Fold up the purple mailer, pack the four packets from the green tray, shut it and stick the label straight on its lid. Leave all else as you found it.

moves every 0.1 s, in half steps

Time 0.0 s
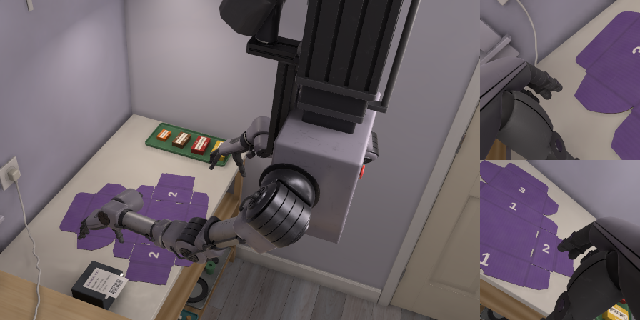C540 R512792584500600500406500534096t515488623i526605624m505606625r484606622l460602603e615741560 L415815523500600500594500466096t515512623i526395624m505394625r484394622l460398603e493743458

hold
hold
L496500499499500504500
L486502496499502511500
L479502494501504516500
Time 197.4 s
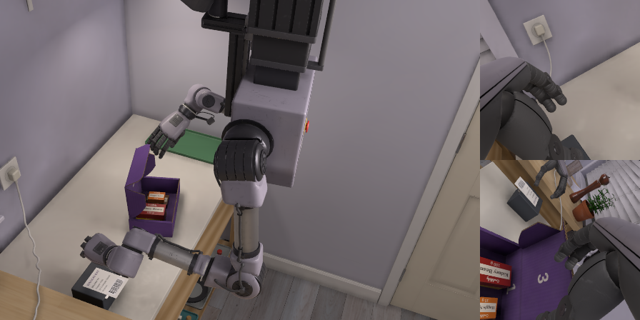C540 R455780595464593503448483416066t515506624i524587626m505587626r486587622l464587610e559763613 L420807498487590542580535451056t515489625i524418626m505418625r486417622l465418610e525771454

R419452542484558478500 L473506515502496518500
R414466539487558473500 L474504517504494520500
R413474536489558472500 L474506517504494520500
R411482536490556470500 L474506517504496518500
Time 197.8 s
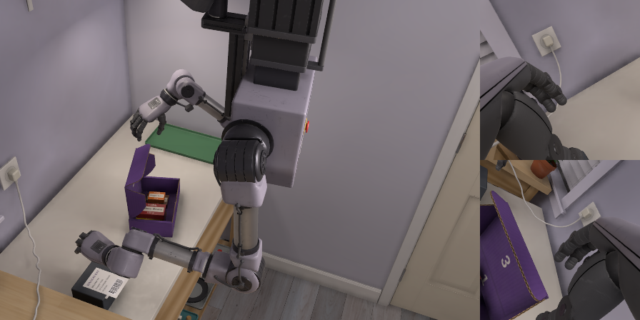C540 R439772603483598503417487446066t514506624i524587626m505587626r486587622l464587610e533769604 L414808502473586544576547455056t515489625i524418626m505418625r486417622l465418610e525772459

R411488536491554467500 L474506517504496518500
R409494537495554466500 L474504517502496518500
R405498538497556465500 L474506517503496520500
R406502540499554465500 L474506517504496518500
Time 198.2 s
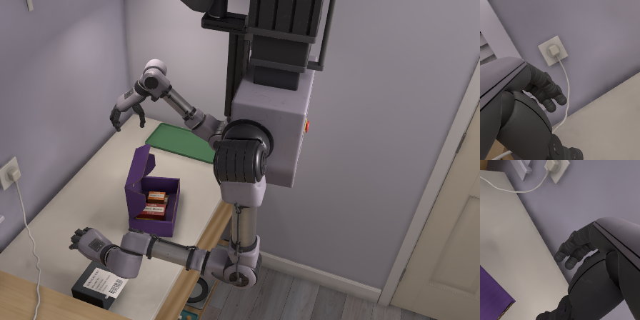C540 R421770611507600499402507483066t514506624i524587626m505587626r486587622l464587610e504764594 L408809505461581545571557458056t515489625i524418626m505418625r486417622l465418610e523773463

R405504543501554464500 L474506517504496518500
R404506547503554465500 L475506519504496518500
R409508543504550467500 L476506517504496518500
R442506528506532479500 L484504510
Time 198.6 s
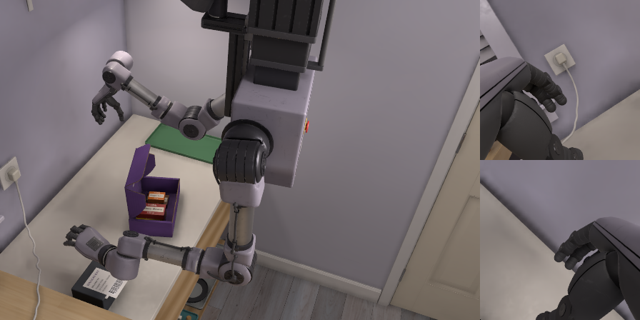C540 R403771620530595491407531520066t514506624i524587626m505587626r486587622l464587610e479748593 L402810509450574545564567462056t515489625i524418626m505418625r486417622l465418610e519773465

R478504510504512492500 L495502504501500504500
R500506500
hold
L500498500
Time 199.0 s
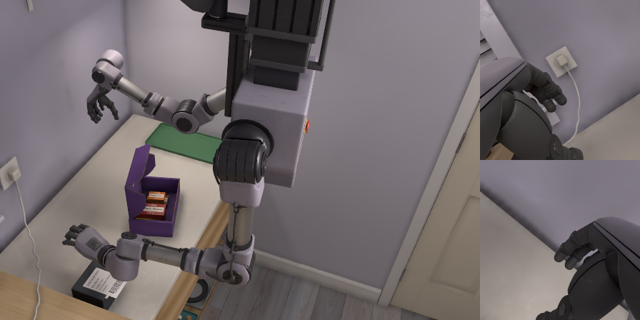C540 R400771622533594491409534525066t515506624i524587626m505587626r486587622l464587610e476745592 L402810510448572546563568462056t515489625i524418626m505418625r486417622l465418610e519773465

hold
B496499503
B486499510
B472499521
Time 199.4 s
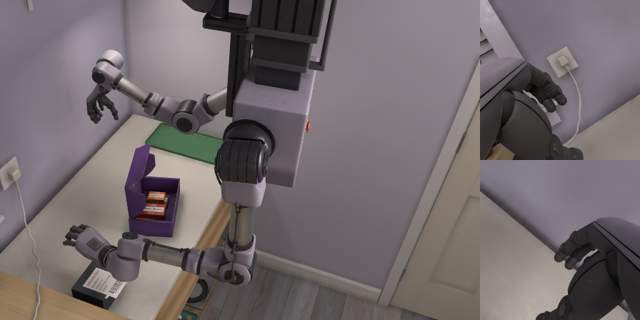C540 R400771620533594491409534524066t514506624i524587626m505587626r486587622l464587610e477745591 L403810508448572545563568463056t515489625i524418626m505418625r486417622l465418610e521773464

B457499532
B445498541
B439497545
B439497545
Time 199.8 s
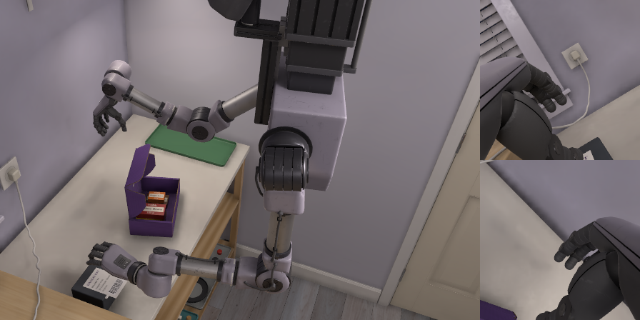C540 R412772602534594495407534514066t515506624i524587626m505587626r486587622l464587610e490745582 L427810491444573539567568470056t515489625i524418626m505418625r486417622l465418610e548773460

B440497544
B447497539
L498500501 B458498531
B473499521
